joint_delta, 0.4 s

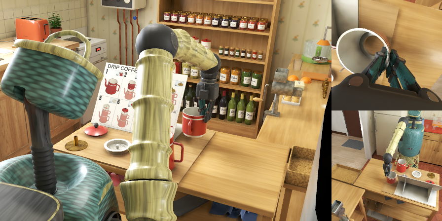R joints 141 -10 -16 78 19 -67 1, 865 -237 136, 0 0 -100, -26 -97 0, 9. Torso joints 447. Base. Camera -508 -386 731, 90 21 -39, 24 -97 4

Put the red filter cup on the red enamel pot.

R559520541528451489363491 B500500500
